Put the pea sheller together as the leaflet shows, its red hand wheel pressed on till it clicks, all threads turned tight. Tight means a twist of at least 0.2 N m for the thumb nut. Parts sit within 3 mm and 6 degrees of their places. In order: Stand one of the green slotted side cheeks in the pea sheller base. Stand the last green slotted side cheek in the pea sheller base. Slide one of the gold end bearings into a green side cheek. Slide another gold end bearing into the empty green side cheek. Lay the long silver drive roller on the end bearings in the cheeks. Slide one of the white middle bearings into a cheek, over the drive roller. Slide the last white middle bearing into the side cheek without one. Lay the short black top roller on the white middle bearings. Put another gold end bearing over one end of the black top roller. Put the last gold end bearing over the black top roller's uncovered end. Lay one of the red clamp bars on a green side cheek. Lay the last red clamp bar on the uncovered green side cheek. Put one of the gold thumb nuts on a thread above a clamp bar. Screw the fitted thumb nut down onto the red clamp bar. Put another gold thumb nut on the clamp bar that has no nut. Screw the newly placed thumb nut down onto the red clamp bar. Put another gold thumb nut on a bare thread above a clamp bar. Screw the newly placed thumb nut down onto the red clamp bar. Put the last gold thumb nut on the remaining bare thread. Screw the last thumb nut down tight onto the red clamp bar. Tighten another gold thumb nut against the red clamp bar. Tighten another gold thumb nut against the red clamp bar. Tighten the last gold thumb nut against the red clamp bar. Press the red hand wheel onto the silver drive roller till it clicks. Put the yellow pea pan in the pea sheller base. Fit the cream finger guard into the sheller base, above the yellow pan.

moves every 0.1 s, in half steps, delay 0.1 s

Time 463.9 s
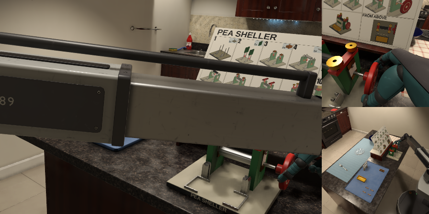C518 R577578394455583533562502578076t515501622i524594622m505591623r492528570l484529562e560537353

R490500507
R491500509
R493500509
hold
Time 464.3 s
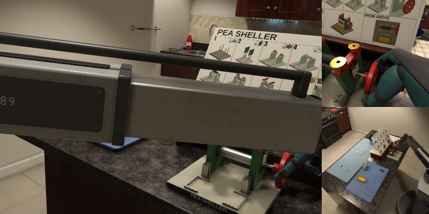C518 R575578395455583533562502579076t515501622i524594622m505591623r492528570l484529562e558537354

R498500502
hold
hold
R496498504
R492498507
